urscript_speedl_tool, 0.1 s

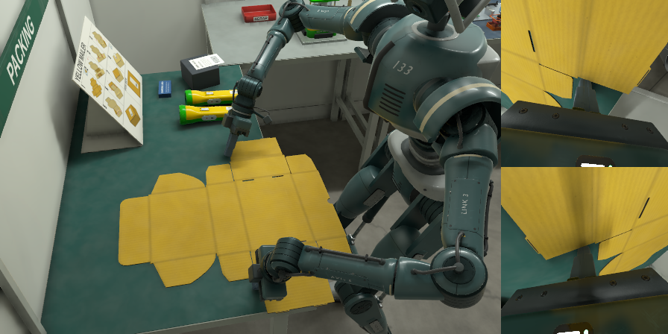R -74 920 1077, -32 85 -42, 31 -32 -90, 0. L 11 921 602, -28 91 30, 10 33 -94, 0. Base. Camera 1737, 0 67 74, 100 1 0

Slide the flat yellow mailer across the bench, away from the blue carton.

speedl(in_tool([-0.103, -0.021, -0.054, -0.41, 0.12, 0.13]), a=5) # right
rq_move(206) # right
speedl(in_tool([0.001, -0.114, -0.146, -0.16, 0.08, 0.02]), a=5) # left
rq_move(197) # left
set_base([0.000, 0.000, 0.00])
